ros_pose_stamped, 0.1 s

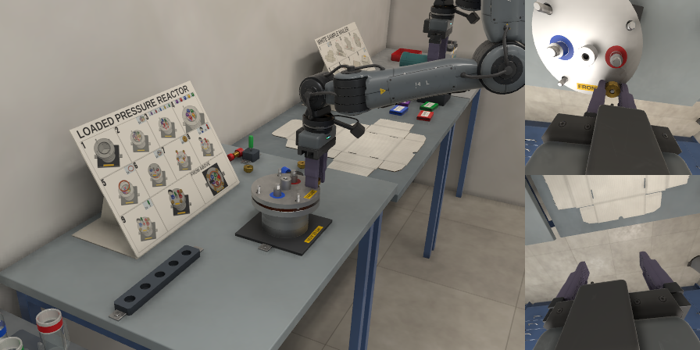R 200 -269 1099, 0 0 -100, 0 -100 0, 94. L 317 330 944, 0 0 -100, -5 -100 0, 26. Base. Camera -117 1421 1510, 42 -80 -43, -88 -47 1
right_pose: {position: {x: 0.2000, y: -0.2695, z: 1.0991}, orientation: {x: -1.000, y: 0.000, z: 0.000, w: 0.000}}
right_gripper: {position: 0.0940}
left_pose: {position: {x: 0.3165, y: 0.3299, z: 0.9440}, orientation: {x: 1.000, y: -0.024, z: 0.001, w: 0.001}}
left_gripper: {position: 0.0264}
base: {forward: 0.0000, left: 0.0000, turn_left: 0.000}

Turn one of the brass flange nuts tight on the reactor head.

right_pose: {position: {x: 0.2004, y: -0.2697, z: 1.0994}, orientation: {x: -1.000, y: 0.000, z: 0.000, w: 0.000}}
left_pose: {position: {x: 0.3175, y: 0.3300, z: 0.9441}, orientation: {x: 0.964, y: -0.265, z: 0.000, w: 0.001}}
left_gripper: {position: 0.0000}
base: {forward: 0.0000, left: -0.0001, turn_left: 0.000}
